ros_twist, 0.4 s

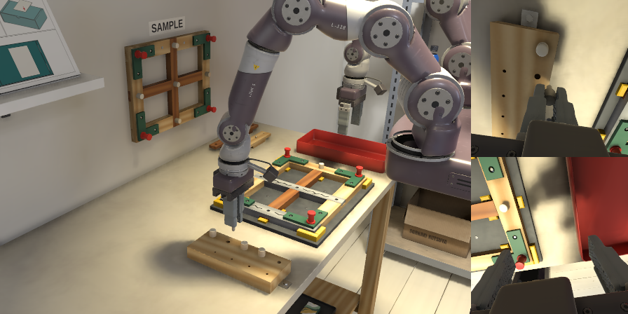R 356 -211 148, 0 0 -100, 0 -100 0, 94. L 405 344 72, 0 -1 -100, 0 -100 1, 14. Base. Camera -126 1135 647, 51 -76 -40, -83 -56 2

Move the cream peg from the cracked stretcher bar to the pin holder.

right_twist: {linear: {x: 0.000, y: 0.001, z: 0.000}, angular: {x: 0.00, y: 0.00, z: 0.00}}
right_gripper: {position: 0.094}
left_twist: {linear: {x: 0.000, y: 0.034, z: -0.008}, angular: {x: 0.00, y: 0.00, z: 0.00}}
left_gripper: {position: 0.000}
cmd_vel: {linear: {x: 0.000, y: 0.000}, angular: {z: 0.000}}
